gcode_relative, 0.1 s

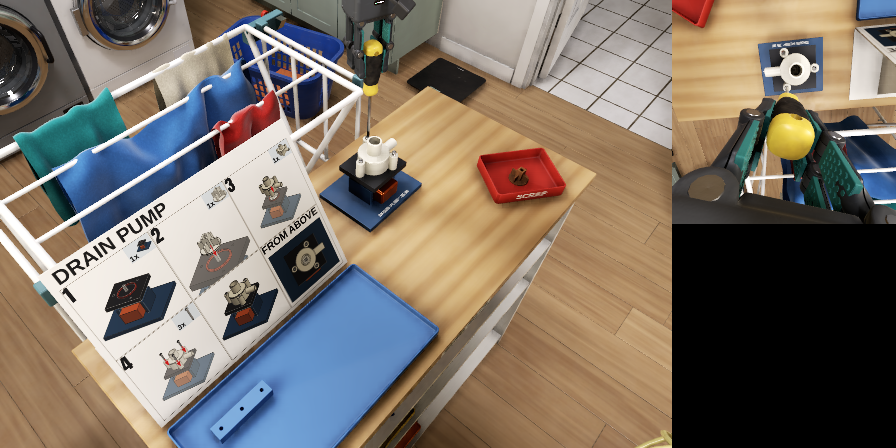R 847 -286 289, 0 0 -100, 47 88 0, 31. Camera 418 387 817, 37 -51 -78, -80 -60 0

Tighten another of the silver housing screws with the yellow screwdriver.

G91 G1 X-0.1 Y-0.8 Z-4.1 A0.0 B0.0 C0.0 S22.0
